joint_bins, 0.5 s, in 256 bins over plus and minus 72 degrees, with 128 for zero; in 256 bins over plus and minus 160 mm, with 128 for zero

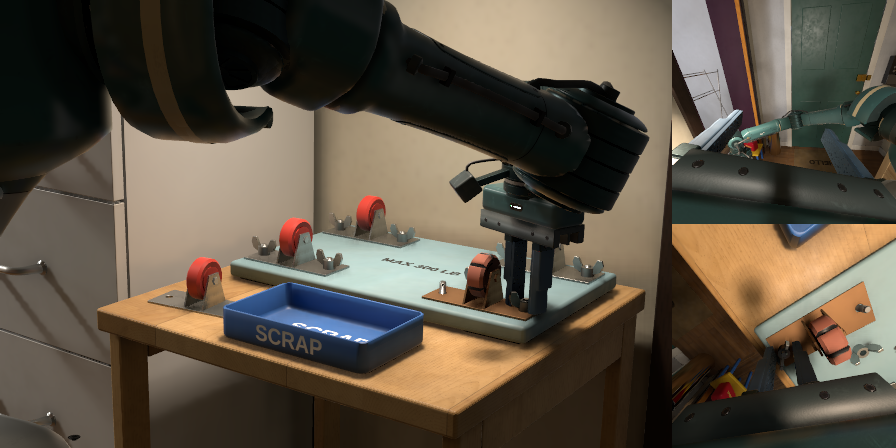R joints 56 47 -54 67 -114 89 -127, 539 -391 41, 0 1 -100, 64 77 1, 24. L joints 64 9 -30 97 -71 70 -45, 400 -85 470, -26 -96 -7, -93 27 -26, 110. Torso joints 450. Base. Camera -588 -463 398, 94 24 -24, 25 -97 1

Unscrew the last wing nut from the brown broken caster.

124 133 138 139 127 136 222 0 128 128 128 128 128 128 128 255 128 128 128 128
